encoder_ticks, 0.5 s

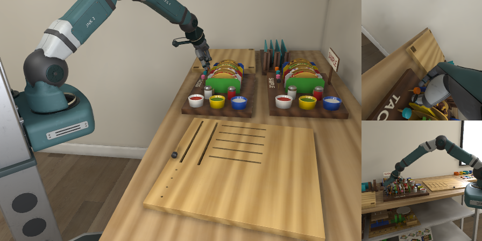R joints -13 48 76 20 -31, 741 151 69, 11 -29 -95, 79 60 -9, 15, tips 15 26 125, 15 68 125, 6 44 74. Torso joints 618. Base. Camera -63 -893 495, 47 75 -46, 83 -55 -6
1902,2595,2915,2277,1696,15,15,26,125,15,68,125,6,44,74,618,0,0,2048

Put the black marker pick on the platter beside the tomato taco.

1929,2516,2994,2271,1742,15,15,26,125,15,68,125,6,44,74,618,0,0,2048
